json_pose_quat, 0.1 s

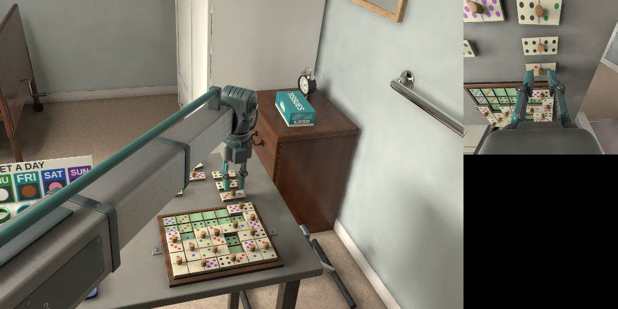R 363 -756 848, 0 0 -100, -47 -88 0, 26. Base. Camera -230 -140 1485, 59 -60 -54, -69 -72 4
{"arm": {"position": [0.363, -0.756, 0.848], "rotation": [0.000, -0.970, 0.243, 0.001], "gripper": 0.026}, "base": [0.000, 0.000, 0.000]}

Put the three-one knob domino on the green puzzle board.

{"arm": {"position": [0.362, -0.756, 0.844], "rotation": [0.000, -0.970, 0.243, 0.000]}}
